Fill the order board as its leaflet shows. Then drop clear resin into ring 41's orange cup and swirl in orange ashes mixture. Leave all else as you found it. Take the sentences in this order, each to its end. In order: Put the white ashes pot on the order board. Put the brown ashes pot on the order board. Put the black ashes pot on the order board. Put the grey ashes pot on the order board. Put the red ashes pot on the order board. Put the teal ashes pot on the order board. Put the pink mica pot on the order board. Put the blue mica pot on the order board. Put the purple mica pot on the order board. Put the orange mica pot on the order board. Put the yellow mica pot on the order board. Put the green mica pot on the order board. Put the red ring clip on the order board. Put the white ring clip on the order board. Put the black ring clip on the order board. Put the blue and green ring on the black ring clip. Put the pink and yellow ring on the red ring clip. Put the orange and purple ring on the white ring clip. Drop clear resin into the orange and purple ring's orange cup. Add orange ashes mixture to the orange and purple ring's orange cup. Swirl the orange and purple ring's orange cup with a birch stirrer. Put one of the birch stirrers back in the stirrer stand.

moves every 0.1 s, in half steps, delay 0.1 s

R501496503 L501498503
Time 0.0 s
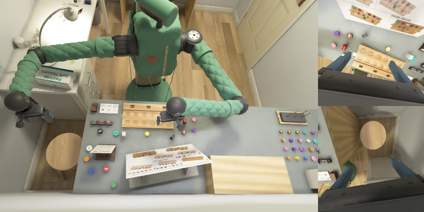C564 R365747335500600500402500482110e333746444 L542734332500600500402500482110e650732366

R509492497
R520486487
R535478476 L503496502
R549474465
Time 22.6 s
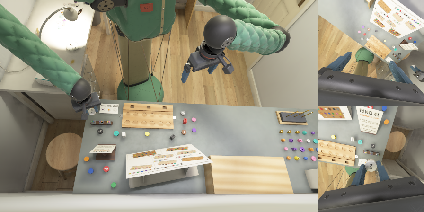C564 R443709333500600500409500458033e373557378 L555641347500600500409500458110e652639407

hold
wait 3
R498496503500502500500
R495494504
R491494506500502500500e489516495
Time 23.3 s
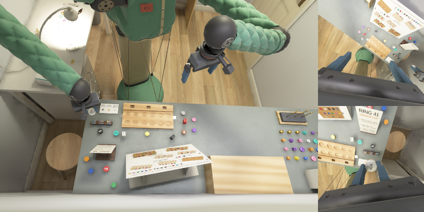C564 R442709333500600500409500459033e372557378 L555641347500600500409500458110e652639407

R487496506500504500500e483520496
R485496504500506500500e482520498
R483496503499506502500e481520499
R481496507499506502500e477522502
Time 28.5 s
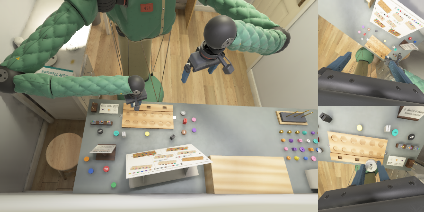C564 R496731356500600500407500464033e372662347 L555641347500600500409500458110e652639406

R521490504500496500500e523490479
R517490504500496500500e520494484
R517490504500496500500e517494485
R514492504e519494486
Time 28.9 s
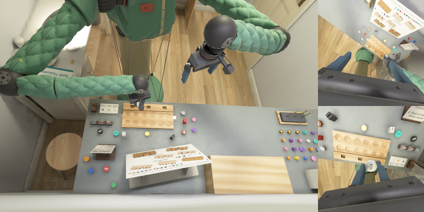C564 R500730356500600500408500460033e376660344 L555641347500600500409500458110e652639406

R509492504500498500500e514494490
R508492503e510496492
hold
R503496502
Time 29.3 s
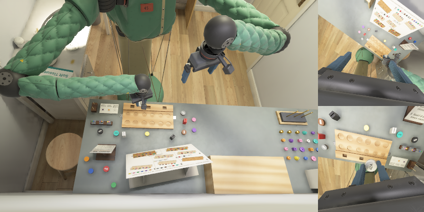C564 R502728356500600501409500459033e378658342 L555641347500600500409500458110e652639406

hold
hold
R510516499 L503516502500500500460e508494506
R519536493498498499500 L507538500500500500460e519484515
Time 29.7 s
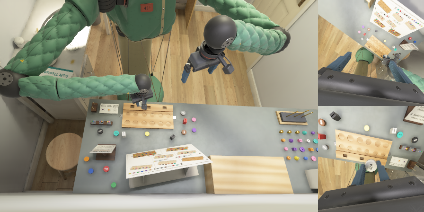C564 R503730356500600501409500459033e379659342 L555642347500600500409500458110e653638407

R529556488 L512558496500500500460e527468528
R537572481e545536482 L513574494500500500460e532450531
R540584479 L516586494499500502468e526458529
R543586475 L517590492e518494519
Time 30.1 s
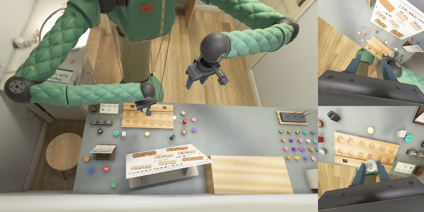C564 R510745351500600500409500459033e388666339 L558658345500600500409501458042e660628414

R542594480 L516600494e512542511
R543590478 L514598493
R537580481e550544493 L516594491
R526566486e541530496 L514592493
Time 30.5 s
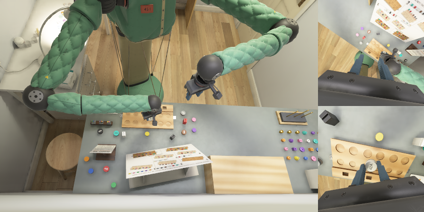C564 R519765346500600500409500459033e398677337 L561680342500600500409500458042e662637417

R516554494e530526498 L515598496
R507538500 L515600496
R502520501497500501500 L516594491
R501512503 L516598491
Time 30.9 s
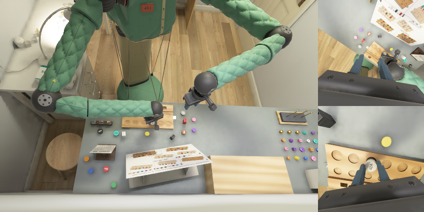C564 R521775345500600500409500458033e401681337 L565702340500600500409500458042e663648419

L516596491e494572506
L516594491e491574506
L516594491e491564506
L514594493e489550502
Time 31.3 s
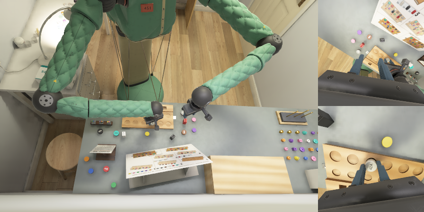C564 R521776345500600499409500458033e402682337 L568724338500600500409500458042e663662421

R501498503 L514598493
L514592493
L517594492
L516594491
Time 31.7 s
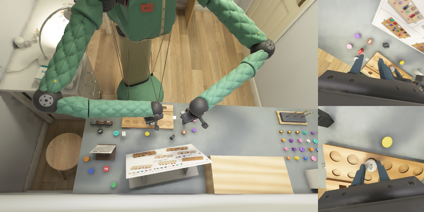C564 R521776345500600499409500458033e402682337 L571746335500600500409500458042e661673423

L514596493e481546499
L513594494e479540496
L513582494
L509568497
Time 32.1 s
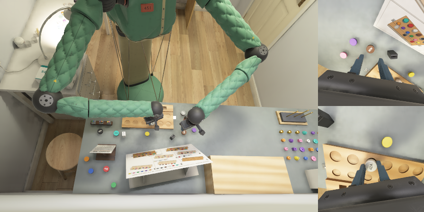C564 R521776345500600499409500458033e402682337 L574767333500600501409500458042e658682423

L507550497
L502536501
L502520501
L502510504
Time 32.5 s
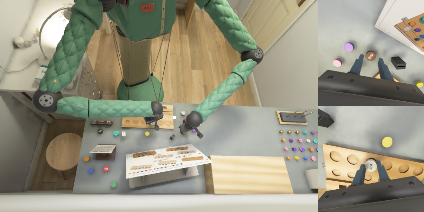C564 R521776345500600499409500458033e402682337 L575776333500600500409500458042e656686424

L501502503
hold
hold
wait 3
L501494506
